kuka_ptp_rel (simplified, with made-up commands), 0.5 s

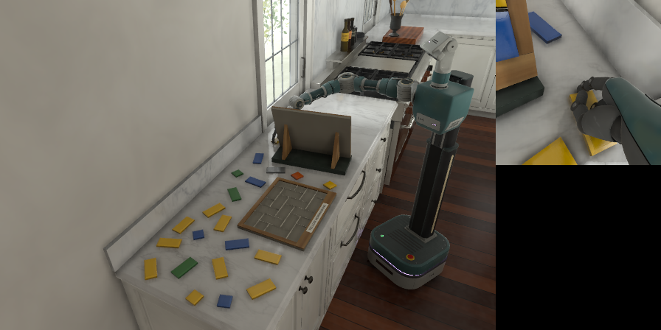R joints 77 72 -88 64 -83 43 -164, 601 -530 12, 4 26 -97, 93 -37 -6, 0, tips 33 78 94, 29 110 121, 5 41 64, -10 37 59, -22 38 55. Torso joints 713. Base. Camera 1672 1039 1110, -39 -74 -55, -86 50 -6

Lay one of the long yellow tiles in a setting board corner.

PTP_REL {A1 -1.21, A2 5.14, A3 0.67, A4 4.45, A5 0.91, A6 -0.37, A7 -1.10}
SET_index({index_x -0.3, index_y -1.0, index_z 0.3})
